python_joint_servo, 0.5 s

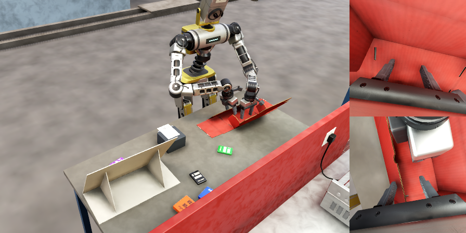R joints 44 32 -63 106 59 -80 -29, 399 -52 63, 6 33 -94, 100 -1 6, 61. L joints 38 9 -50 82 33 -100 47, 444 47 15, 1 0 -100, -1 -100 0, 68. Torso joints 459. Base. Camera 1434 -1241 1117, -65 48 -59, 57 82 3
right.servo_j([0.760, 0.561, -1.094, 1.851, 1.029, -1.389, -0.502])
right.gripper.move(0.061)
left.servo_j([0.658, 0.150, -0.874, 1.425, 0.579, -1.747, 0.827])
left.gripper.move(0.068)
torso.move(0.459)
base.move(0.000, 0.000, 0.000)

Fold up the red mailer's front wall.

right.servo_j([0.740, 0.545, -1.092, 1.720, 1.035, -1.296, -0.612])
right.gripper.move(0.060)
left.servo_j([0.647, 0.150, -0.879, 1.401, 0.582, -1.731, 0.816])
torso.move(0.458)
